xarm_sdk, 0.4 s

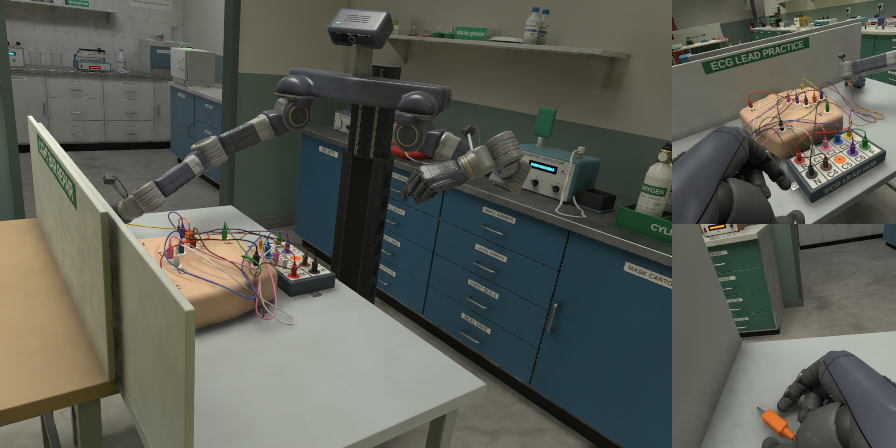R 610 -549 14, 52 -48 -71, -68 -73 0, 15, tips 15 26 124, 16 67 125, 6 43 74, -10 41 66, -21 39 60. L 414 323 259, -18 -50 -85, -75 63 -21, 11, tips 15 -29 124, 15 -65 126, 7 -43 74, -10 -41 66, -22 -39 59. Base. Camera 1601 638 590, -87 -37 -33, -42 90 10
right.set_servo_cartesian([609.8, -548.9, 13.7, -179.8, -44.9, -43.2])
right.set_gripper_position(130)
right.move_thumb(15.3, 25.7, 124.0)
right.move_index(15.5, 67.5, 125.3)
right.move_middle(5.8, 43.4, 73.9)
right.move_ring(-9.9, 40.7, 66.0)
right.move_little(-21.1, 39.0, 59.7)
left.set_servo_cartesian([413.8, 323.1, 259.3, -166.3, -29.4, -136.6])
left.set_gripper_position(93)
left.move_thumb(15.0, -28.7, 124.3)
left.move_index(15.2, -65.4, 125.6)
left.move_middle(6.6, -43.0, 74.4)
left.move_ring(-9.9, -40.5, 65.8)
left.move_little(-21.5, -38.7, 59.2)
base.move(0.0, 0.0, 0.0)

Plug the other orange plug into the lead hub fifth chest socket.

right.set_servo_cartesian([609.5, -549.0, 13.7, -179.9, -44.8, -43.2])
right.set_gripper_position(64)
right.move_thumb(15.4, 30.9, 124.0)
right.move_index(15.6, 61.6, 125.3)
right.move_middle(5.7, 43.3, 73.7)
right.move_ring(-10.0, 40.8, 65.4)
right.move_little(-20.9, 39.0, 59.8)
left.set_servo_cartesian([414.0, 323.2, 259.2, -166.2, -29.4, -136.7])
left.set_gripper_position(96)
left.move_thumb(15.2, -28.6, 124.3)
left.move_index(14.6, -65.5, 125.6)
left.move_middle(6.5, -43.1, 74.6)
left.move_ring(-9.9, -40.7, 65.8)
left.move_little(-20.6, -38.7, 59.5)
base.move(0.0, -0.2, 0.0)
